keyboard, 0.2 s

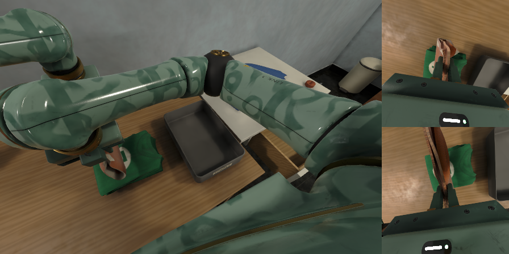R -209 334 170, -21 94 27, 87 6 49, 12. L -289 334 311, -14 98 11, 87 6 50, 13. Base. Head -26 54. Camera 572, 0 81 58, 100 0 0

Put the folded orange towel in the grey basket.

R> a1 x5 L> x5 B -12 -48 -1.1
